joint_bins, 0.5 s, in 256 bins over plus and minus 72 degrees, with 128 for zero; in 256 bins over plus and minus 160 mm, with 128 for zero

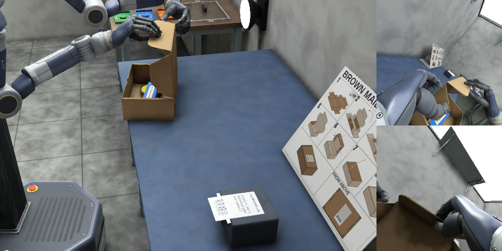R joints 5 2 -46 99 -105 -42 96, 525 -14 1073, 95 -1 -31, 31 0 95, 0, tips 15 38 123, 21 52 125, 5 52 124, -12 52 120, -28 61 109. L joints 23 47 -7 46 87 -98 -10, 562 153 1041, -43 -87 -24, -89 45 -7, 40, tips 15 -19 124, 21 -74 125, 4 -74 125, -12 -75 122, -27 -77 109. Torso joints 636. Base. Camera 618 -1388 1638, 0 83 -55, 100 0 0

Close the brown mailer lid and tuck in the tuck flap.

123 130 127 145 170 122 85 7 127 118 131 129 136 131 128 133 130 127 132 129 128 130 128 128 128 128 128 128 128 128 105 128 128 128 128 128 128 128 128 128 128 128 128 128 128 128 128 128 128 128
